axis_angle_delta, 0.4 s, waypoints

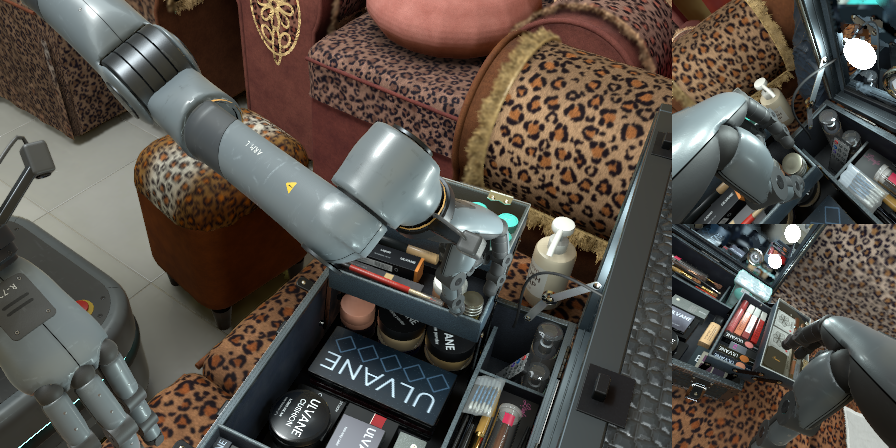R 618 -102 252, 0 0 -100, 100 0 0, 96, tips 17 -13 122, 29 106 123, 6 107 125, -18 107 121. L 767 268 163, 16 -6 -99, -13 -99 4, 19, tips 17 -22 123, 26 -70 125, 6 -43 75, -13 -41 67. Camera 967 -235 734, -45 59 -67, 79 62 0

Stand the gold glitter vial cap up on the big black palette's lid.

right position: 0.0 0.0 0.0
left position: 0.0 0.0 -0.2; rotation: 0.99 0.12 0.02 0.3; gripper: 1.3; thumb: 0.0 -0.5 0.0; index: -0.1 0.4 0.0; middle: 0.0 -0.1 -0.1; ring: 0.0 0.0 0.0
